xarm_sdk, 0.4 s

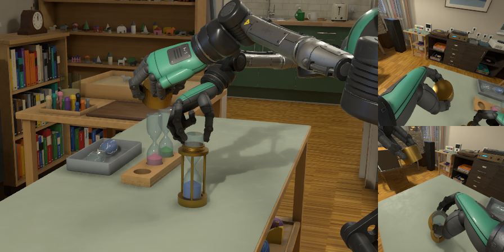R 499 -139 156, -8 55 -83, 98 17 2, 34, tips 15 20 124, 24 68 125, 6 69 125, -10 43 56, -22 42 51. L 570 10 287, 20 -65 -73, -96 -30 0, 50, tips 15 -14 124, 24 -79 125, 6 -79 125, -10 -43 56, -22 -41 51. Base. Camera 522 1044 477, -1 -97 -24, -100 1 1
right.set_servo_cartesian([499.1, -138.7, 156.2, 178.4, -33.7, 100.8])
right.set_gripper_position(302)
right.move_thumb(15.3, 19.8, 124.2)
right.move_index(23.7, 68.5, 125.0)
right.move_middle(6.0, 69.3, 125.0)
right.move_ring(-9.8, 42.5, 56.0)
right.move_little(-22.0, 41.6, 50.5)
left.set_servo_cartesian([570.4, 9.5, 287.1, 180.0, -42.7, -72.8])
left.set_gripper_position(443)
left.move_thumb(15.1, -14.0, 124.4)
left.move_index(23.6, -78.9, 125.5)
left.move_middle(6.0, -79.3, 125.4)
left.move_ring(-10.4, -43.1, 55.7)
left.move_little(-21.8, -41.3, 50.8)
base.move(0.0, 0.0, 0.0)

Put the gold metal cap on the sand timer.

right.set_servo_cartesian([498.7, -138.9, 156.4, 178.3, -33.6, 100.7])
right.set_gripper_position(225)
right.move_thumb(15.3, 22.3, 123.8)
right.move_index(23.7, 68.0, 124.5)
right.move_middle(6.0, 68.3, 124.5)
right.move_ring(-9.9, 42.7, 56.0)
right.move_little(-21.4, 40.8, 51.1)
left.set_servo_cartesian([570.4, 9.8, 287.6, 180.0, -42.7, -72.8])
left.set_gripper_position(312)
left.move_thumb(17.0, -34.0, 121.4)
left.move_index(23.0, -69.1, 124.7)
left.move_middle(5.6, -69.6, 123.4)
left.move_ring(-10.7, -43.5, 55.5)
left.move_little(-21.4, -41.3, 50.8)
base.move(0.2, 0.0, 0.0)
